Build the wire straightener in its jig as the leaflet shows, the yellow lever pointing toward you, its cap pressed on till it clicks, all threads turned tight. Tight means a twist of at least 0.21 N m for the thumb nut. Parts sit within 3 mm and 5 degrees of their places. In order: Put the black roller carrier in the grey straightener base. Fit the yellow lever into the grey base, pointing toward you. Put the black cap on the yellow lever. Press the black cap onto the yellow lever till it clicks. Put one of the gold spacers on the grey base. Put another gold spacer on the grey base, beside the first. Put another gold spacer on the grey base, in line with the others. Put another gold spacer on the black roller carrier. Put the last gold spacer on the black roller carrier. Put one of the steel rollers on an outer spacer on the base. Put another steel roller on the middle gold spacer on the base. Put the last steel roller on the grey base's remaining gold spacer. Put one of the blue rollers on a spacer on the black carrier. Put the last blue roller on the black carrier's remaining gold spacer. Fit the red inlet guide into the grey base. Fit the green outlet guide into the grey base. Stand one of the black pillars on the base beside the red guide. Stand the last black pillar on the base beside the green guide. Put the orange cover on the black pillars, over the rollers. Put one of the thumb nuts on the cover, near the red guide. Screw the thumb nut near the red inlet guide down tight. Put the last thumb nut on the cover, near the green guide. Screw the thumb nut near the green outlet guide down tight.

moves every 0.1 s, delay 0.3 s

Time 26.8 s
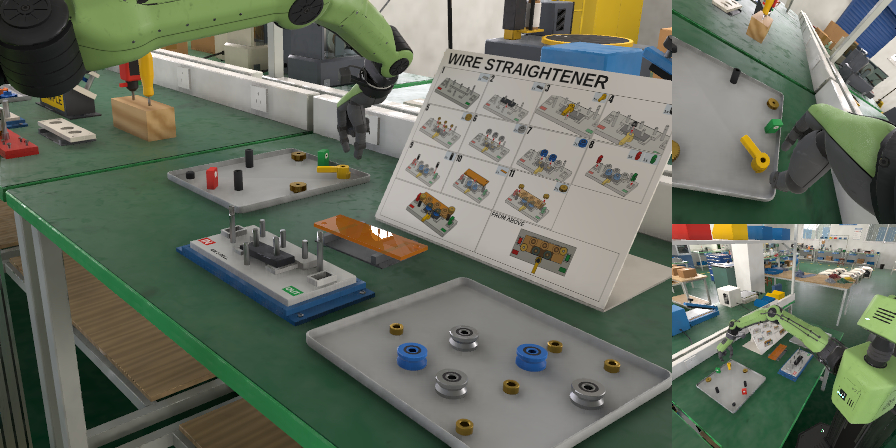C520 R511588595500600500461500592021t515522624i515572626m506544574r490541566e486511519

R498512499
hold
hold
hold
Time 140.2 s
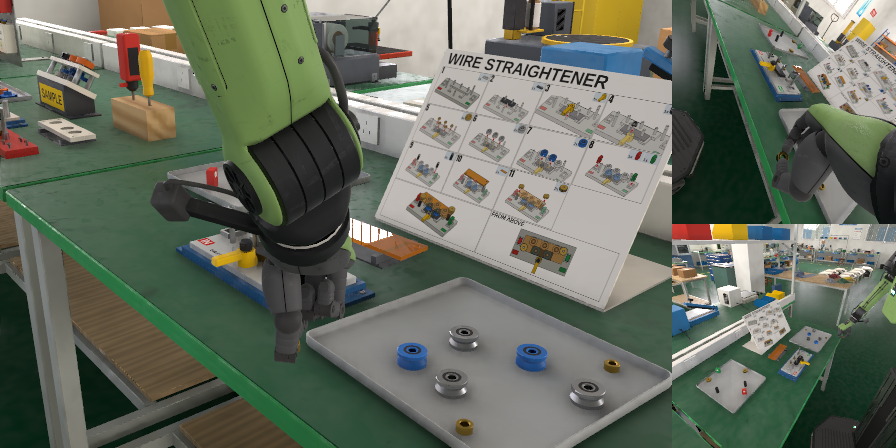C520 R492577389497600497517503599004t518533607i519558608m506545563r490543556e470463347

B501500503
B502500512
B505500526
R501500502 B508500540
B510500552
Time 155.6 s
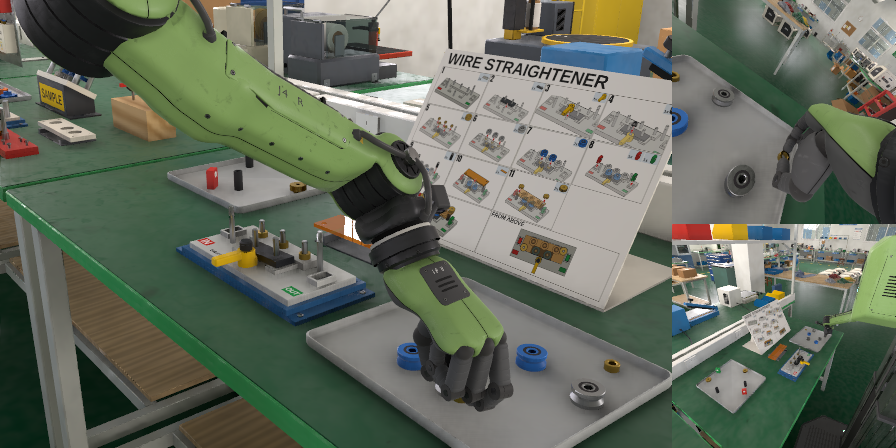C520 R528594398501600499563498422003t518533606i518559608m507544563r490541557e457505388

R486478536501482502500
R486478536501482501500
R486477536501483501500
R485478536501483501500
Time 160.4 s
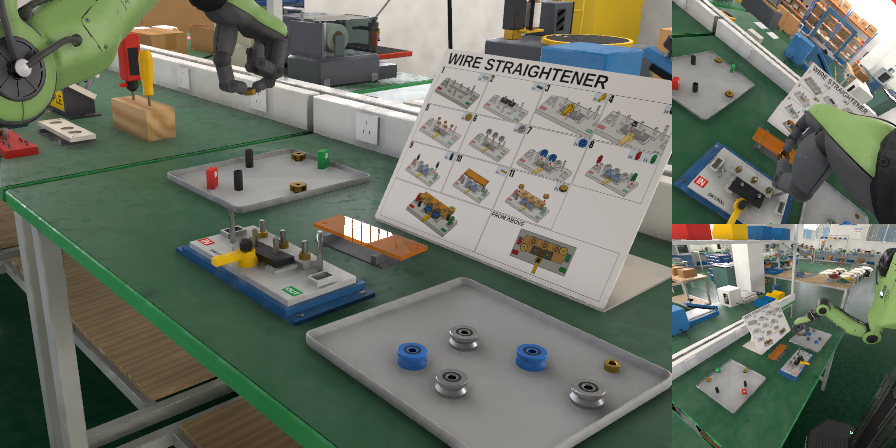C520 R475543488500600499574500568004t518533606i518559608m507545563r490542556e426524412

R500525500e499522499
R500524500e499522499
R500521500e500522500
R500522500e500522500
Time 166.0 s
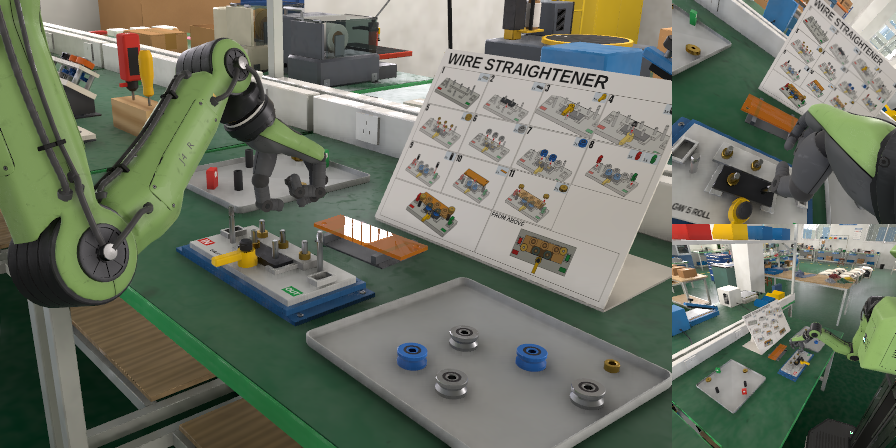C520 R489580484501600499588499548010t517529606i517565608m507544574r490540566e440565411

R547500488500517498500
R548500487499517498500
R549499487499517498500
R551499487499517498500
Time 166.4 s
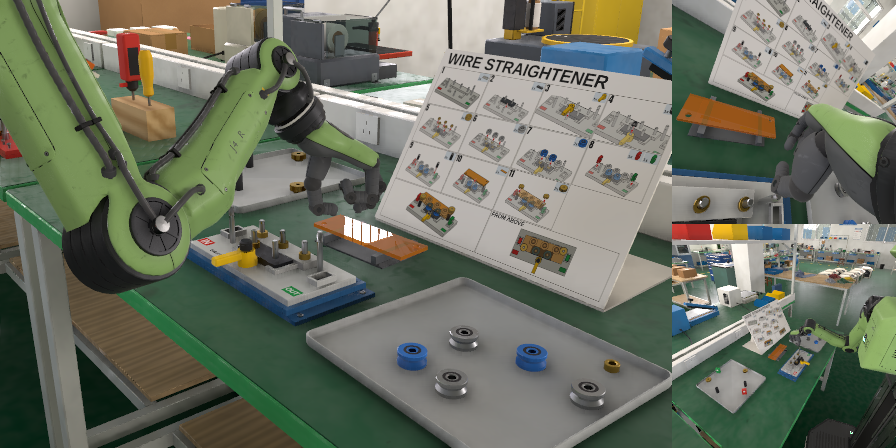C520 R505581480503600498596498528010t517529606i517565608m507544574r490540566e453560410

R552499486500516498500
R553499485500516499500
R552499484500516499500
R552499482500516500500
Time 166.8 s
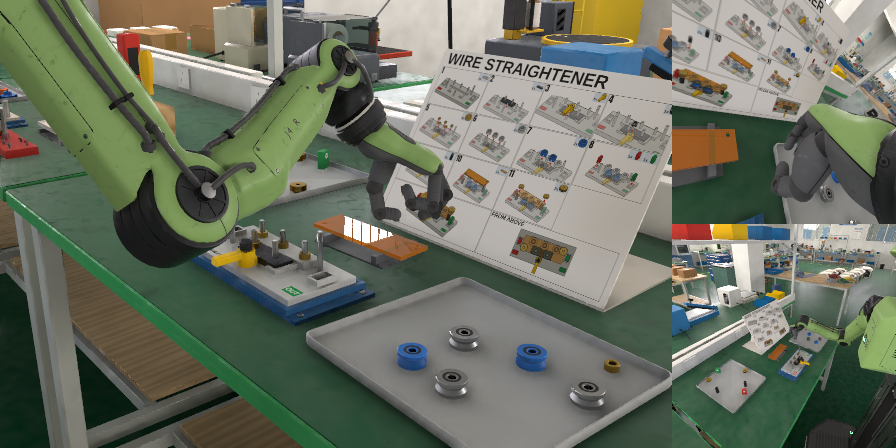C520 R528581474504600496600496501010t517529606i517565608m507544574r490540566e464554413

R550500478501515499500
R546504475501514499500
R534514477502512500500
R521523482503510501500
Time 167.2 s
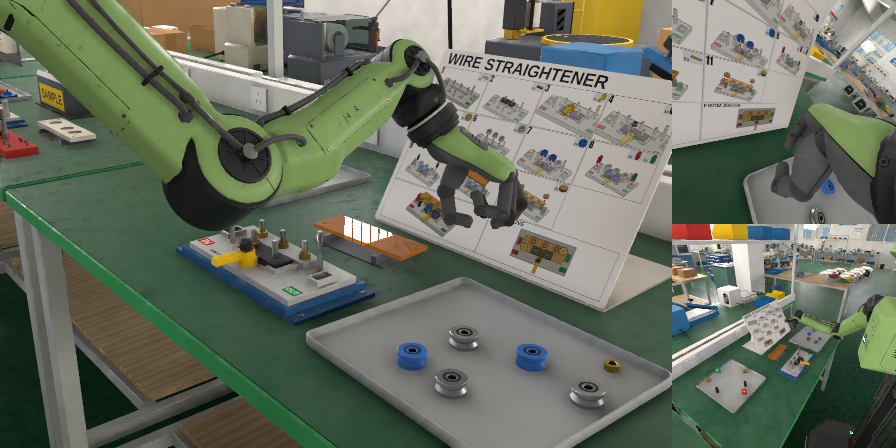C520 R550581467503600495597496477010t517529606i517565608m507544574r490540566e474547419

R509525490503507502500
R502520496502504501500
R499511499
R498504499500500500500
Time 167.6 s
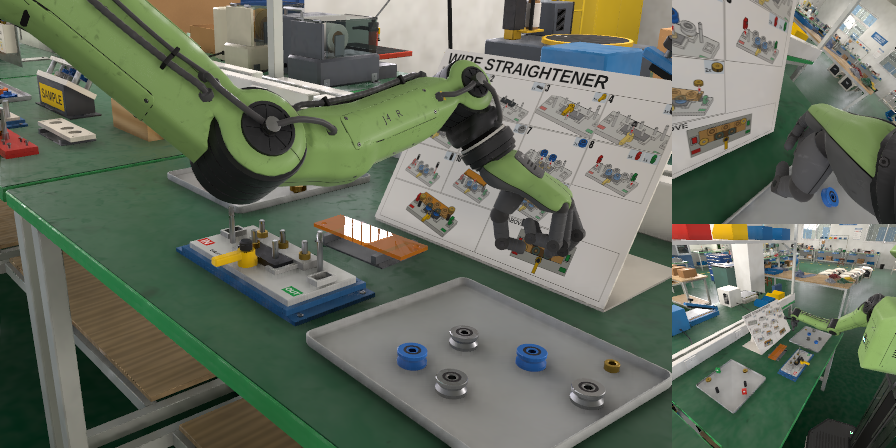C520 R562586459501600498593498462010t517529606i517565608m507544574r490540566e480542422

hold
hold
hold
B493500499
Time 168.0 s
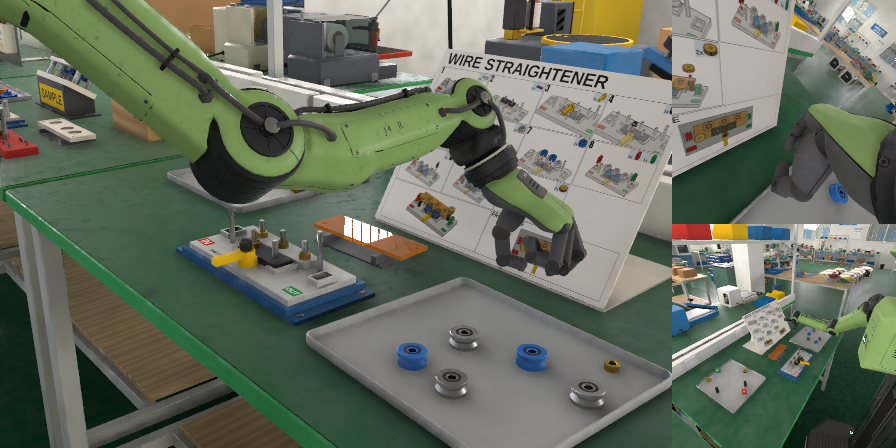C520 R562592458500600500591500459010t517529606i517565608m507544574r490540566e479542424

B481500497
B467500495
B456500493
B446500492
B439500490
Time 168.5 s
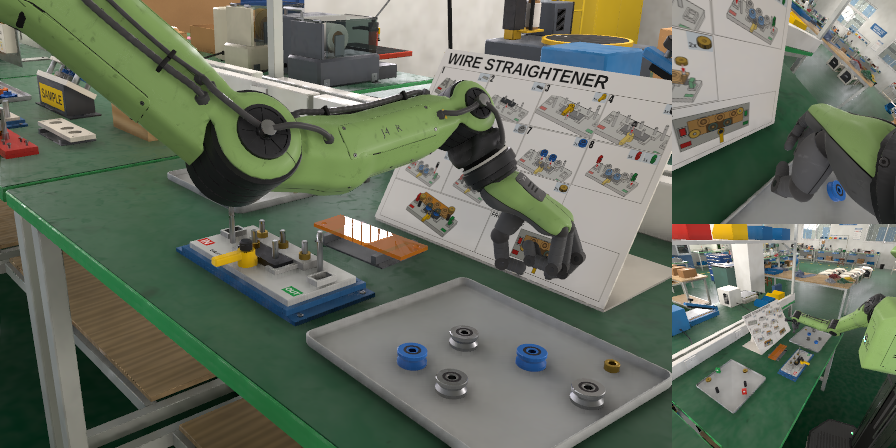C520 R561592455500600499591500459010t517529606i517565608m507544574r490540566e477542420

B435500489
B435501488
B438501488
B443501490
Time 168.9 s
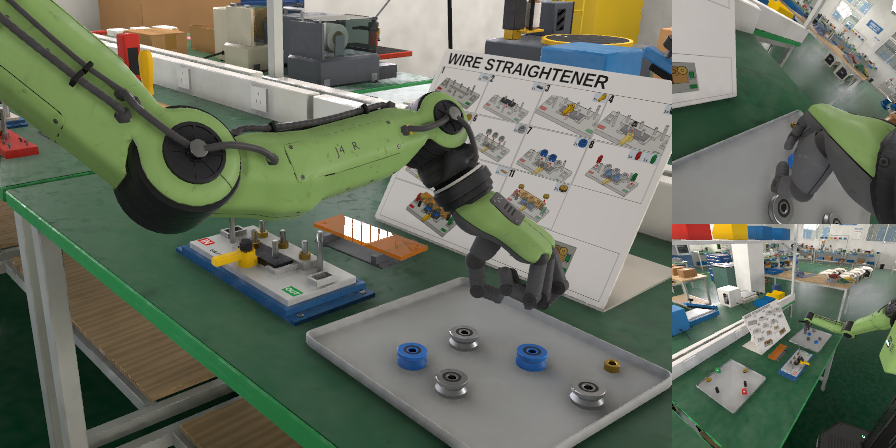C520 R548592433500600500590500457010t517529606i517565608m507544574r490540566e464542401

B452500493
B463500494
B475500496
hold
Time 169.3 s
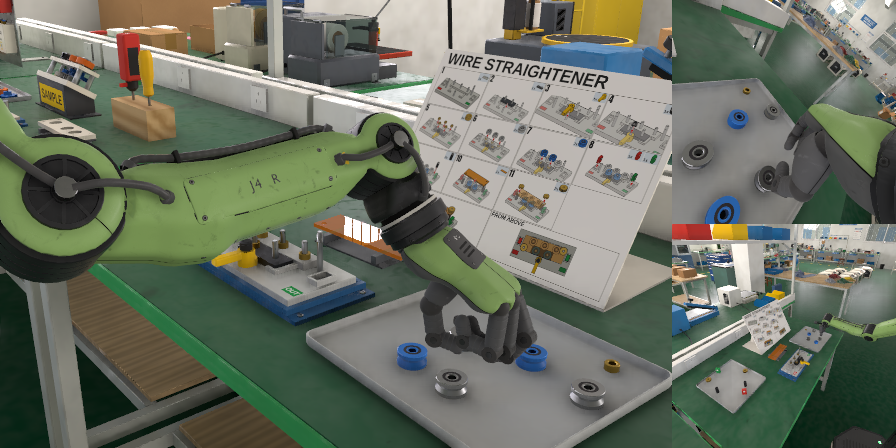C520 R532592405500600500589500453010t517529606i517565608m507544574r490540566e447542377

B503500498
B517500495
B530500491
B542499489
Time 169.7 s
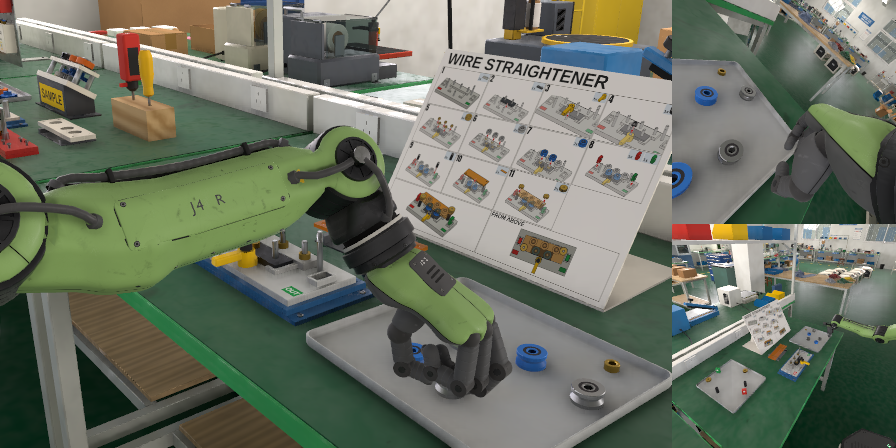C520 R525591394500600500588500453010t517529606i517565608m507544574r490540566e440542367

B552499486
B560499486
R501501501 B564499486
B566499484
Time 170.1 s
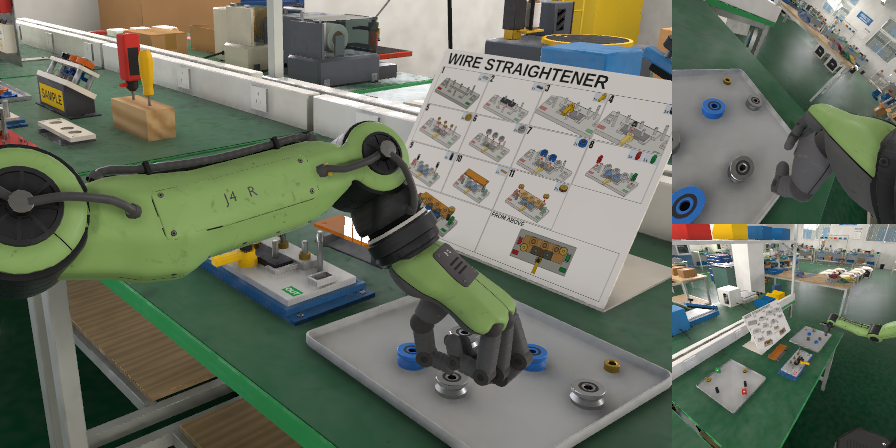C520 R532591399500600500587500451010t517529606i517565608m507544574r490540566e446542373

B565499484
B562499485
B555499488
B547499490
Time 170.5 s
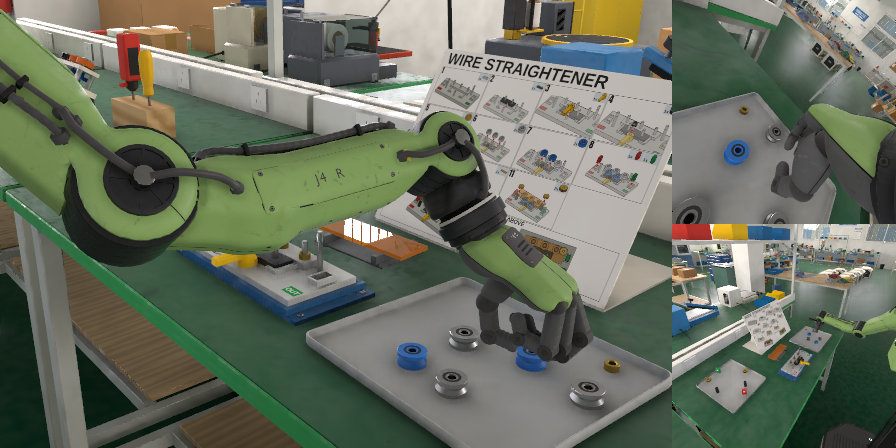C520 R550592411500600500585500447010t517529606i517565608m507544574r490540566e463542388

B536500493
B524500495
B511500497
hold
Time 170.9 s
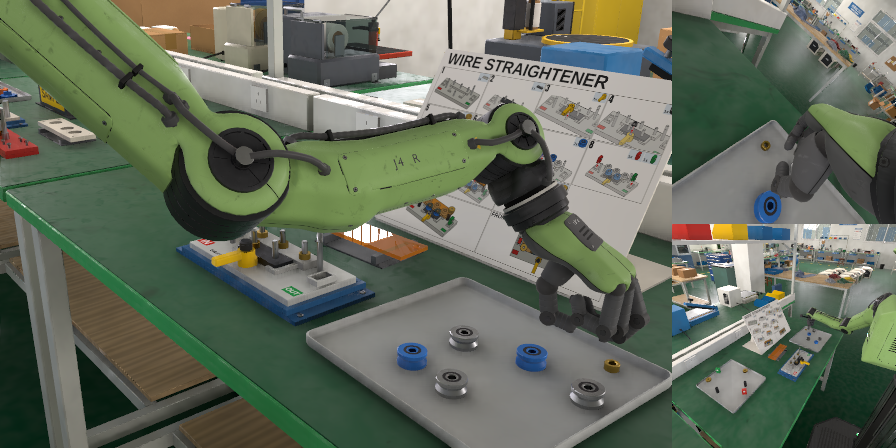C520 R565592419500600500583500444010t517529606i517565608m507544574r490540566e478542400

hold
hold
hold
hold
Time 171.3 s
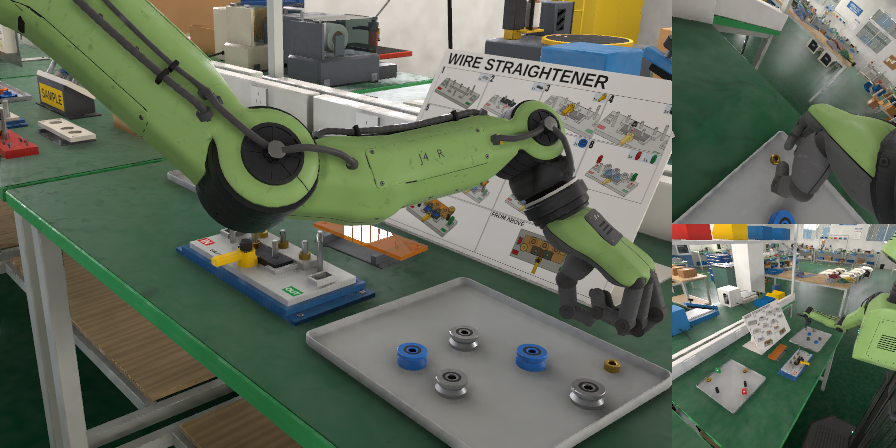C520 R571592422500600500582500443010t517529606i517565608m507544574r490540566e483542404

hold
hold
R502507498500498500500t500497500i500503500
R505515496500497500500
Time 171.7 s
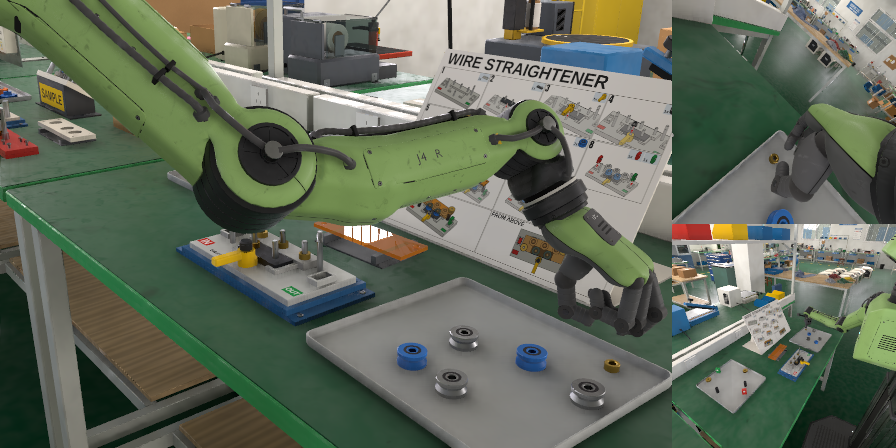C520 R571592422500600500582500443010t517529606i517565608m507544574r490540566e483542404

R506520496500496500500
R506520496500496500500
R503517497500497500500
R501512499500498500500
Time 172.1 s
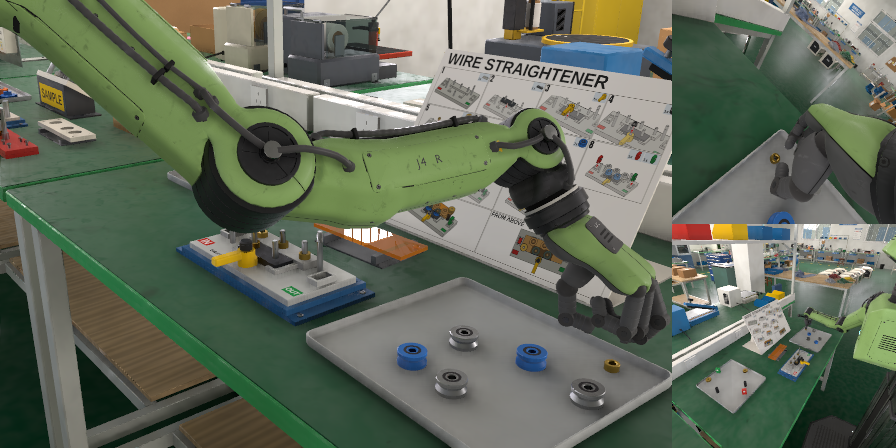C520 R572595421500600500584500445014t517527606i517567608m507544574r490540566e483542404

R500506500
hold
hold
R500500501500499500500
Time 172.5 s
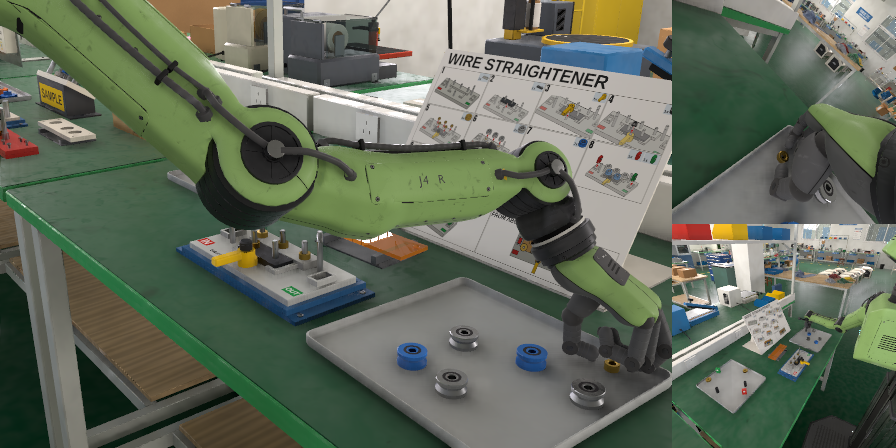C520 R573602420499600500586501449015t517526606i517568608m507544574r490540566e483543406

R501501502
hold
R500500501
hold
hold
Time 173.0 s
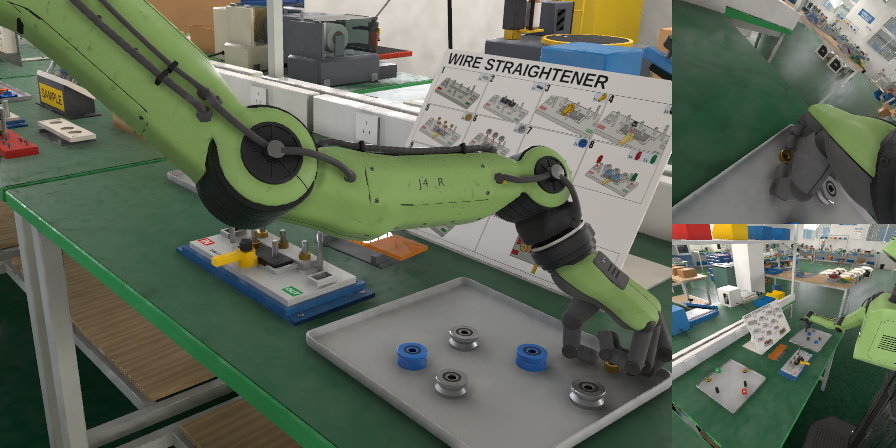C520 R573603420499600500587501450015t517526606i517568608m507544574r490540566e483542406

R499500499
R499500498
hold
hold
hold
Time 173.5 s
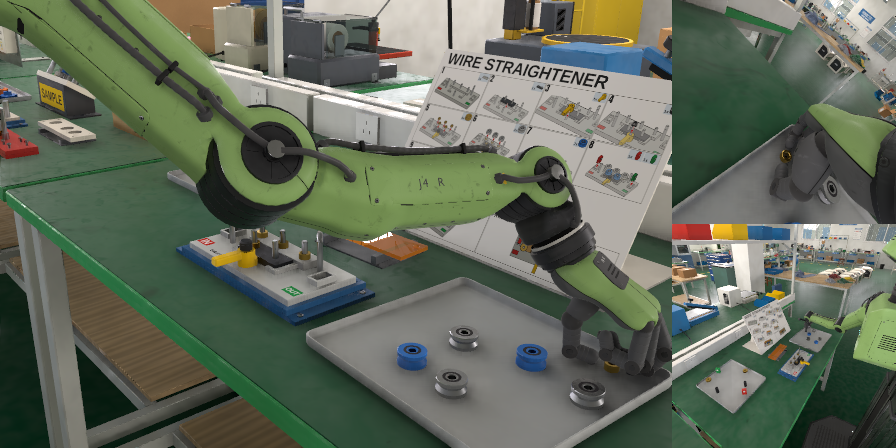C520 R573603420499600500587500450015t517526606i517568608m507544574r490540566e483543406

Rt500505500i500495500
hold
Ri500495500
Ri501495500
Ri501495500
Rt501502500i501495500
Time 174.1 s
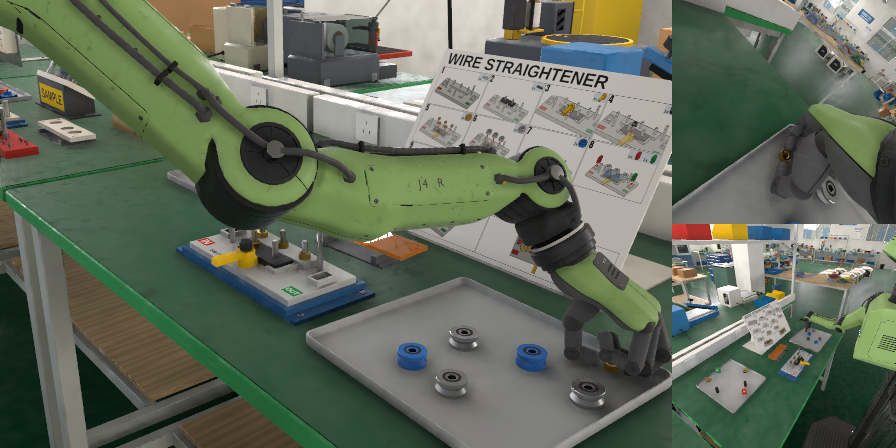C520 R573603420500600500587500450010t517529607i518564608m507544574r490540566e483543406

Rt500501500i500499500
Rt500502498i500498498m500500499r500500499
Rt501505497i501495497m500500497r500500497
Rt501507497i501493496
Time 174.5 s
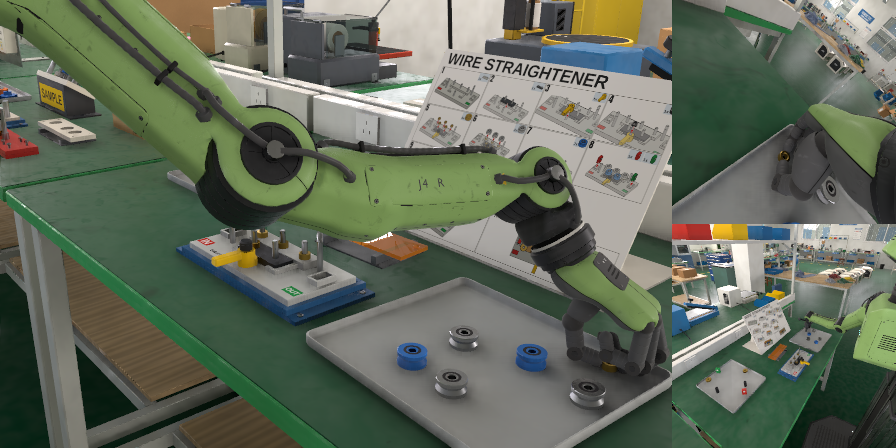C520 R573603420499600500587500450006t517531607i518559608m507544574r490540566e483543406

Rm500500497r500500497
Rt500507497i501491496m500500497r500500497
Rm500500497
Rm500500497r500500497
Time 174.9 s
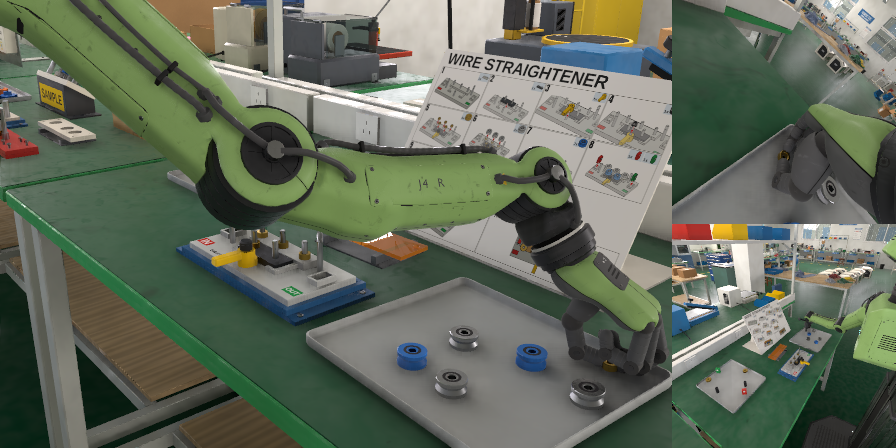C520 R573603420499600500587500450004t518533606i519559608m507544572r490540564e483543406

Rm500500497
R499492501499499499500i502491495m500500497r500501497
R498479501497498498500
R492472510497495498500m500500497r500501498
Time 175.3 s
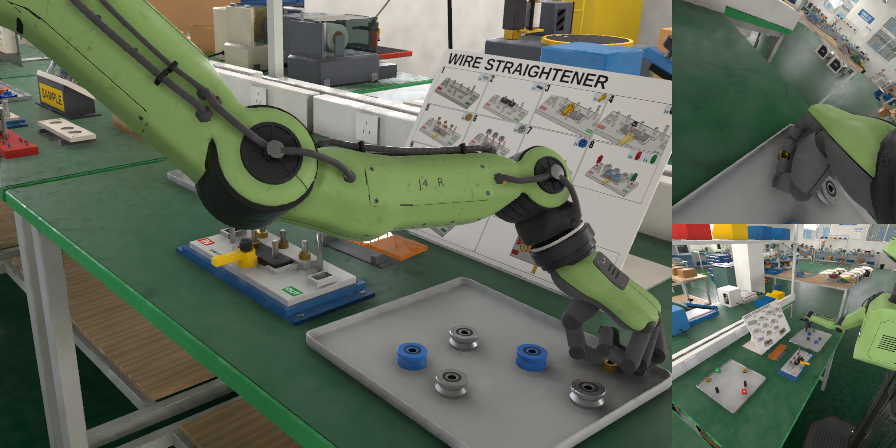C520 R573603420500600500587500450003t518533606i518559608m507544568r490540561e483543406

R480474526497490499500
R469482537498485499500
R462489539498483500500m500501499r500501499
R457493538499483500500
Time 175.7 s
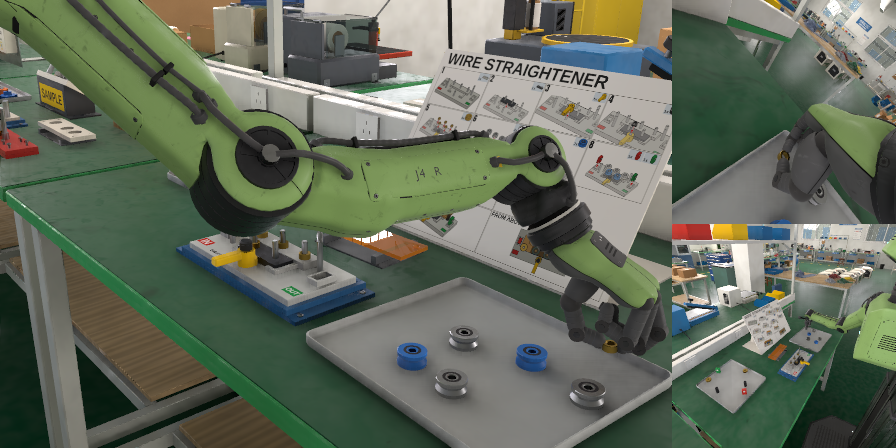C520 R572596422502600497588497453003t518533606i519559608m507544565r490542557e482543403

R455494536500483501500
R455495535500483501500
R455494535500483501500
R455494535500482501500
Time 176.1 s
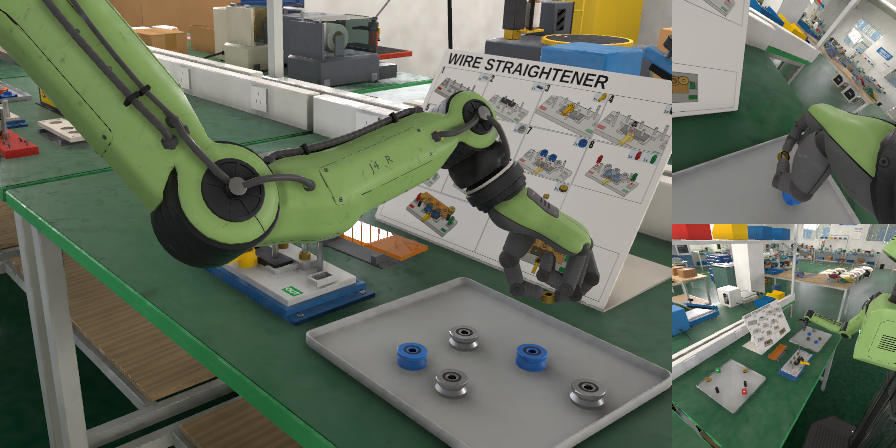C520 R558590437504600495596495474004t518533606i519559608m507545563r490543556e473550400

R456494534500482502500
R457494533500482502500
R458494533501482502500
R458494532501482502500
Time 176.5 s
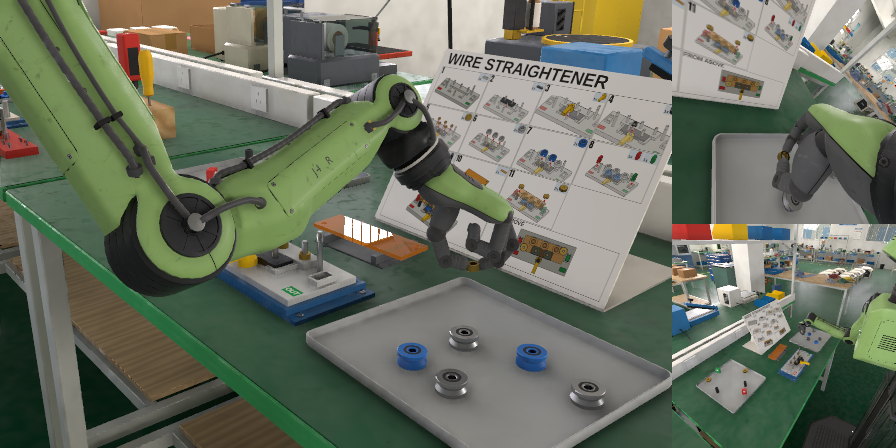C520 R540586451504600496600496499004t518533606i519559608m507545563r490543556e464556399

R459494531501482502500
R460494531501482502500
R461493530500482502500
R462493530500482502500
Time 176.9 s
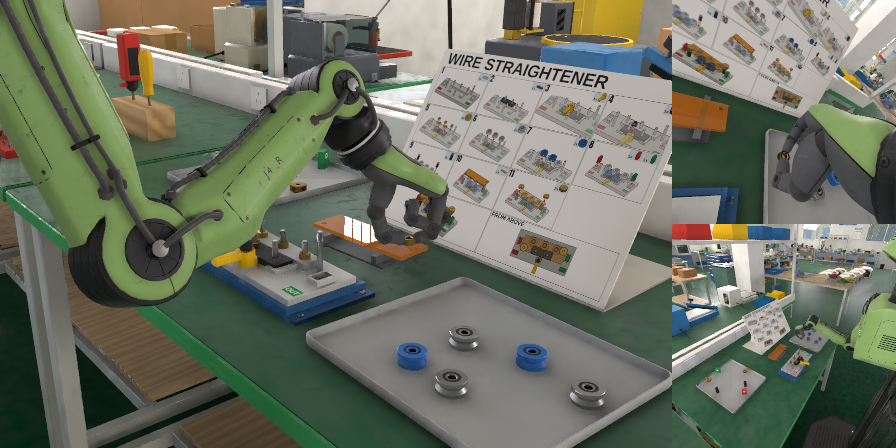C520 R522584464503600497597498525004t518533606i519559608m507545563r490543556e454562405

R463493530501483502500
R463494529501483502500
R463493528501482501500
R465496527501483501500
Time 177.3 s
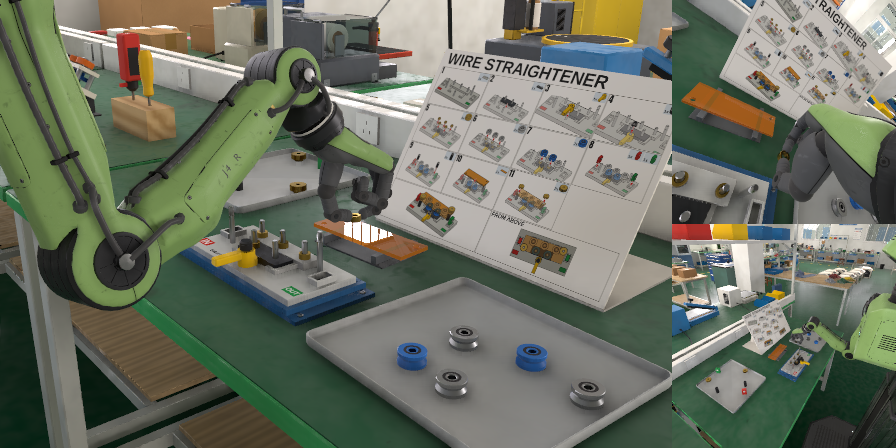C520 R507581476502600498587499549004t518533606i519559608m507545563r490543556e444567415

R468500526502485501500
R475506521501488501500
R486512512499491500500
R495512504
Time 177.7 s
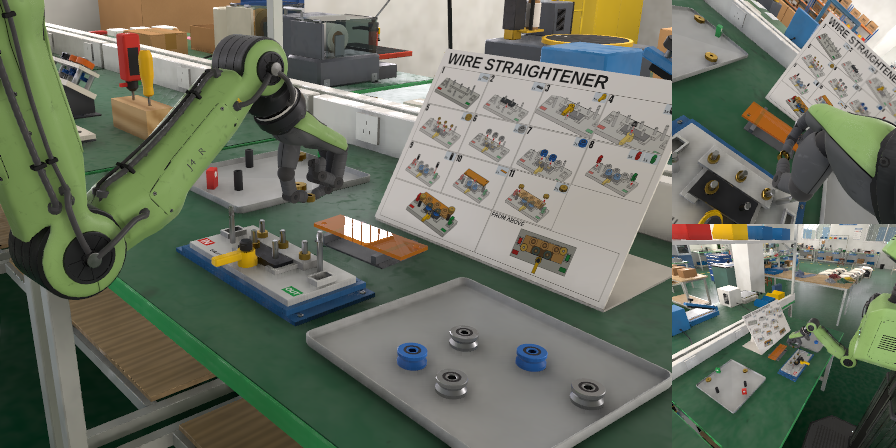C520 R492578488501600500572500569004t518533606i519559608m507545563r490543556e432568426

R499507501
R500502500500500500500
hold
hold
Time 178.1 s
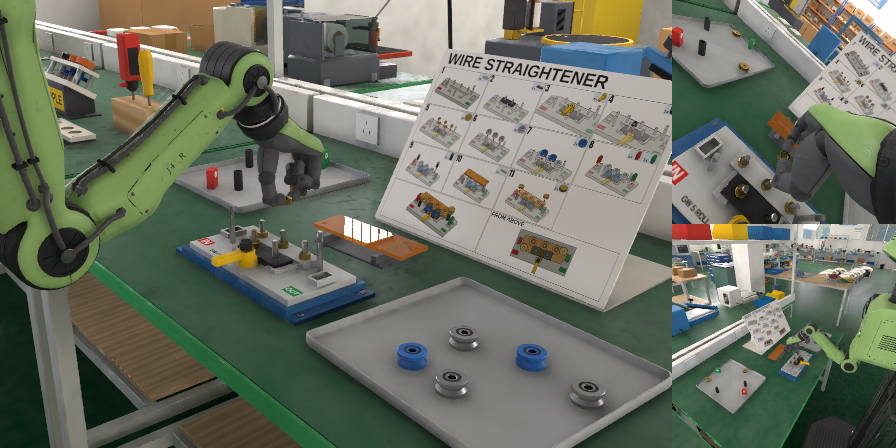C520 R486582494500600499562500578004t518533606i519559608m507545563r490543556e425568431

B496500495
B485500483
B474501470
B472501466
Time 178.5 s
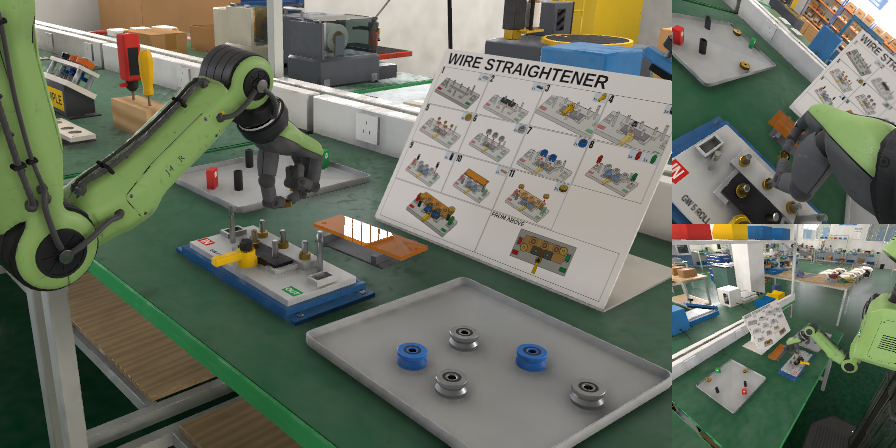C520 R486583494500600499562500578004t518533606i519559608m507545563r490543556e425568431

B481500477
hold
hold
R503502504
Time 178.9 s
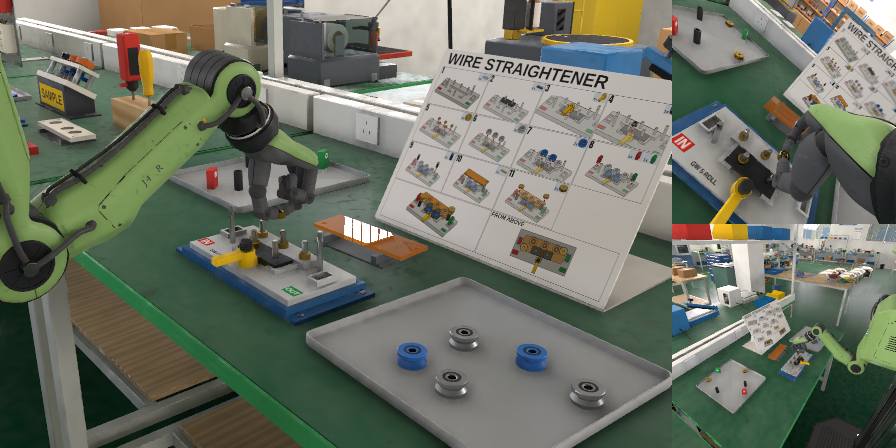C520 R483582480500600499568500574004t518533606i519559608m507545563r490543556e418568422

hold
hold
hold
hold
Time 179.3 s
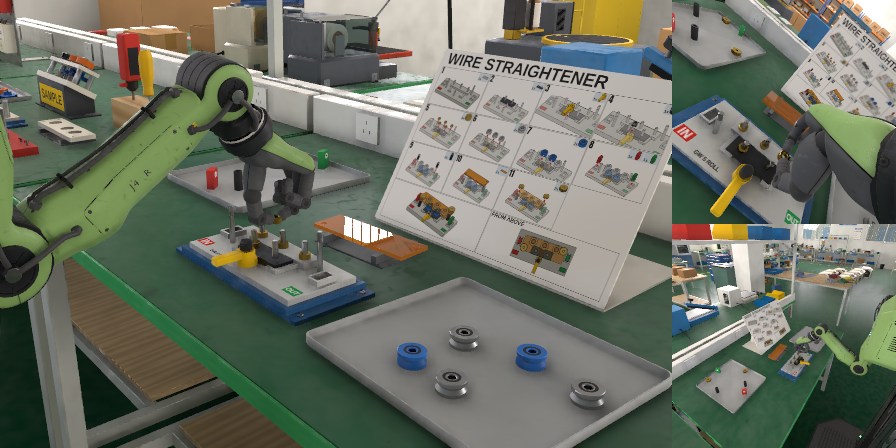C520 R483583479500600499569500573004t518533606i519559608m507545563r490543556e417568420

hold
hold
R499500499t500506497i502490494
R500506500500501500500
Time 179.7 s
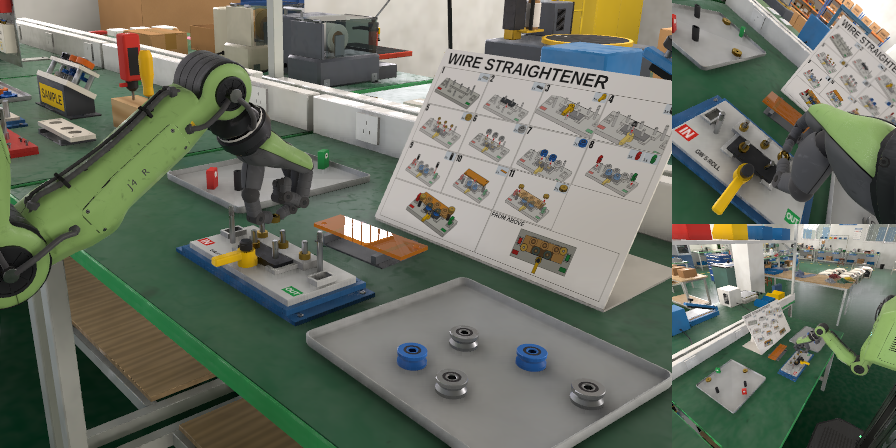C520 R483583478500600499569500573004t518533606i519559608m507545563r490543556e417568421

R500512500
R500512500
R500509500
hold
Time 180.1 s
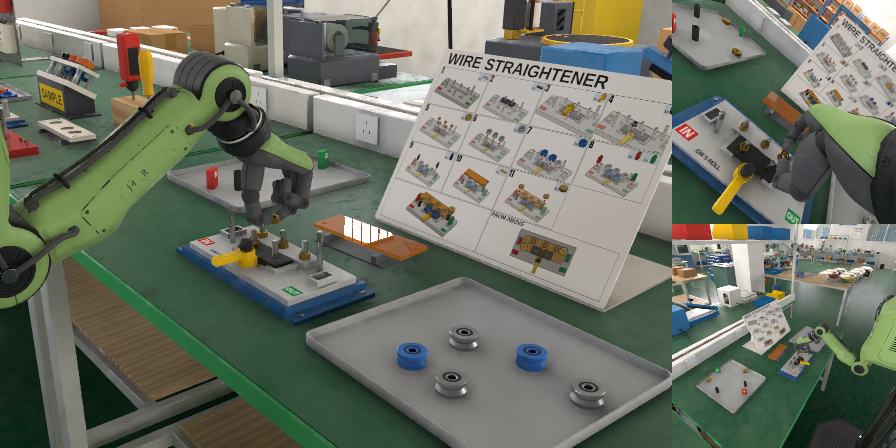C520 R482583478500600500569500573004t518533606i519559608m507545563r490543556e416568420

R500502500
hold
hold
R500501500
